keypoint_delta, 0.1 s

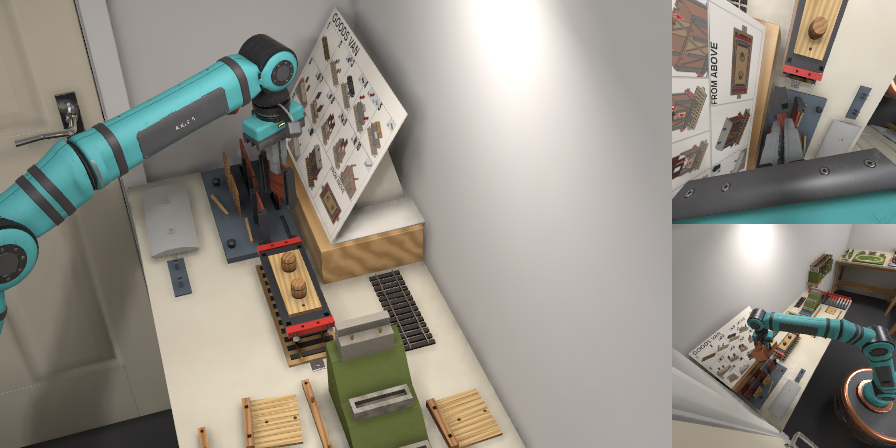R -151 1036 1353, 0 100 0, -73 0 -69, 4. Base. Camera 1243, -3 66 75, 100 4 0

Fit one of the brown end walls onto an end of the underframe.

R501487467491500501510500498 B500500500
